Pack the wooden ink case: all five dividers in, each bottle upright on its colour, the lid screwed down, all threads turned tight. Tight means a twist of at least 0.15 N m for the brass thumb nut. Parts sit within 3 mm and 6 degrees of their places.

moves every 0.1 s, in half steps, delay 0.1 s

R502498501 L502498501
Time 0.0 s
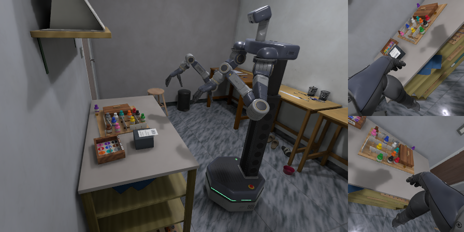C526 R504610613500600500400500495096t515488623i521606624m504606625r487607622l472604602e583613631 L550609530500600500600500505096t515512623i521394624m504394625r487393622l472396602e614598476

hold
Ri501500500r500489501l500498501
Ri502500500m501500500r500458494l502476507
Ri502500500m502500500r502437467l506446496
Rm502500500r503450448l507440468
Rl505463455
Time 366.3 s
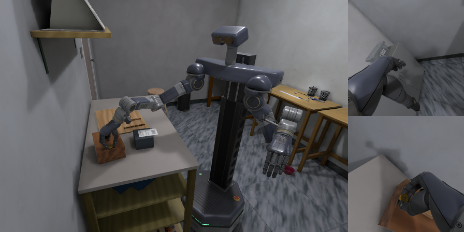C526 R420645454500600500411500455018t519528625i520563626m501559625r490541563l479540556e472617536 L599627397488598484558520579096t515512623i521394624m504394625r487393622l472396602e645647458

Rt501497500i504502500m499504500
Rt494497500i507498500m504505500
Rt490498500i508494500m508505500
Rt489499500i507493500m509504500
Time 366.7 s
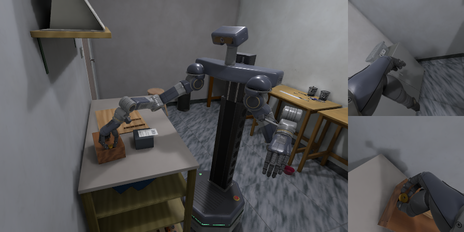C526 R419646455500600500411500455023t516525624i528563626m503565625r490541563l479540557e472617536 L599627397488598484558520579096t515512623i521394624m504394625r487393622l472396602e645647458

Rt494504499i502493499m506500499
Rt500513497i497492498m503493498
Rt504520495i493489497m500488497
Rt508519495i494492498m498487496
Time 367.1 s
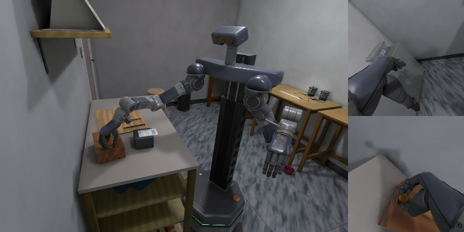C526 R420646454500600500411500455014t510529624i528555625m510563624r490541563l479540557e472617536 L599627397488598484558520579096t515512623i521394624m504394625r487393622l472396602e645647458

Ri495493498
Rt508519495
Ri496494497m497488496
Rt507520494i495494497m496488496
Rt507520494m496487496
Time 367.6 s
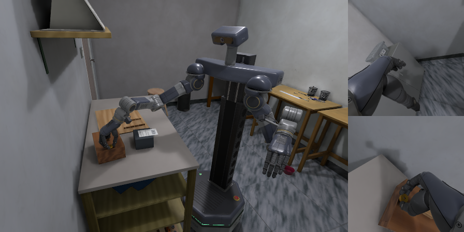C526 R420645454500600500411500455015t513530624i525557626m509562625r490541563l479540557e472617536 L599627397488598484558520579096t515512623i521394624m504394625r487393622l472396602e645647458

Ri495493497m496487496
Rt507521493m497486495
Ri496493497
Rt507501500i498503500m498497500
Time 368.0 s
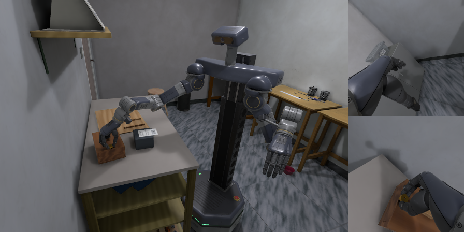C526 R420645454500600500411500455014t515530624i521559626m503559625r490541563l479540557e472617536 L599627397488598484558520579096t515512623i521394624m504394625r487393622l472396602e645647458

Rt507499500i500504500m497500500
Rt507497500i501505500m497502500
Rt503497499i503503499m498503499
Rt497497500i505500500m502505500
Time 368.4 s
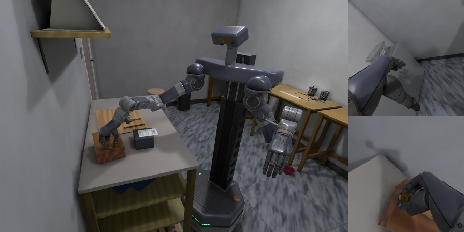C526 R419646455500600500411500455021t522527624i521565626m500561625r490541563l479540557e472617536 L599627397488598484558520579096t515512623i521394624m504394625r487393622l472396602e645647458

Rt491498500i508496500m506505500
Rt489499500i508493500m509505500
Rt492502500i505493500m507502500
Rt497509499i499492499m504496499
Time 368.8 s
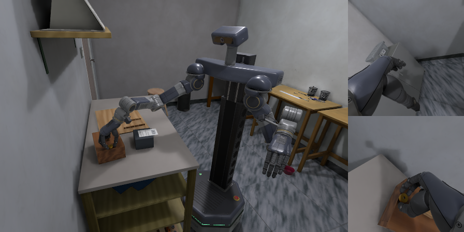C526 R419646454500600500411500455023t512525624i530560626m507566625r490541563l479540557e472617536 L599627397488598484558520579096t515512623i521394624m504394625r487393622l472396602e645647458

Rt502517497i494490498m501489497
Rt504521495i493489497m499487496
Rt508519495i495493498m498488496
Rt509519495m497488496
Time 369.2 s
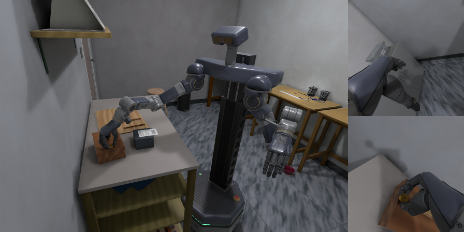C526 R420646454500600500411500455014t510530624i528555626m511562625r490541563l479540557e472617536 L599627397488598484558520579096t515512623i521394624m504394625r487393622l472396602e645647458

Rt508519494i495494497m496488495
hold
Rt507520493i495494496m496487495
Ri495494496m496487495
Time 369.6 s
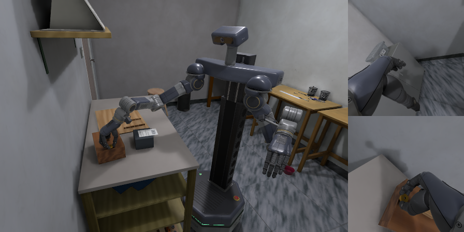C526 R420646454500600500411500455014t514530624i525556626m508562625r490541563l479540557e472617536 L599627397488598484558520579096t515512623i521394624m504394625r487393622l472396602e645647458

Rm496486495
Rt506520493i496493497
Ri497493498m500485495
Rt505499500i499504501m498497500
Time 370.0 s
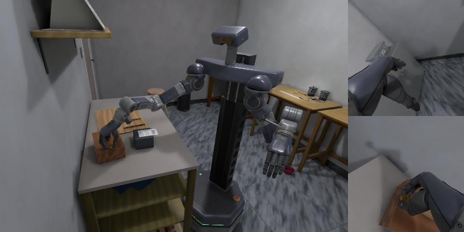C526 R420646454500600500411500454014t516531624i521559625m502561626r490541563l479540557e472617536 L599627397488598484558520579096t515512623i521394624m504394625r487393622l472396602e645647458

R499498507t506496500i501506500m497500500
Ri502506500
Rt499497500i504502500m500504500
Rt493497500i507497500m505506500
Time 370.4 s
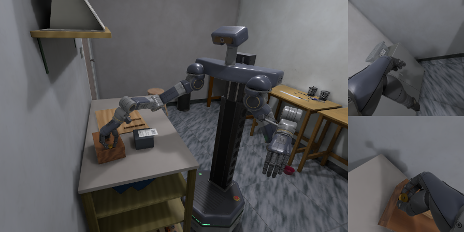C526 R419645455500600500411500455021t522527624i522565626m500560626r490541563l479540557e472617536 L599627397488598484558520579096t515512623i521394624m504394625r487393622l472396602e645647458

Rt489498500i508494500m508506500
Rt490499500i507493500m508504500
Rt495505499i501493499m505498499
Rt501514497i496491498m502491497
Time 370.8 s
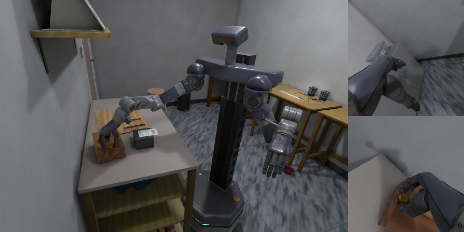C526 R420646454500600500411500455023t510525624i531559626m508567626r490541563l479540557e472617536 L599627397488598484558520579096t515512623i521394624m504394625r487393622l472396602e645647458

Rt504521495i493489497m500487496
Rt508519496i494493498m498487496
Rt509518495
Rt509519495m496488496
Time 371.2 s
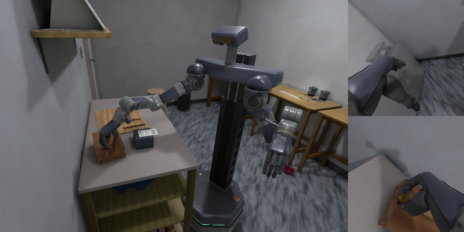C526 R420645454500600500411500455014t511530624i527555626m511562625r490541563l479540557e472617536 L599627397488598484558520579096t515512623i521394624m504394625r487393622l472396602e645647458

Rt508519494i496494497
Rt506519494i496494497m496488495
Rt506520494i495494497m496487495
Rt505520493i495494497
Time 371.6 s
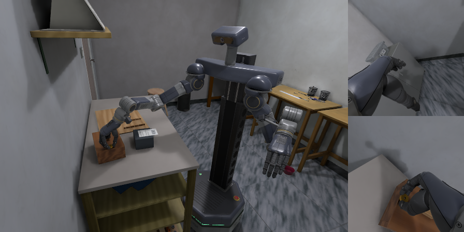C526 R420645454500600500411500455014t515530624i524556625m507562626r490541563l479540557e472617536 L599627397488598484558520579096t515512623i521394624m504394625r487393622l472396602e645647458

Ri496494497m498486495
Ri497494497m499485495
Rt505499500i498504500m497496499
Rt506497500i500507500m496498499
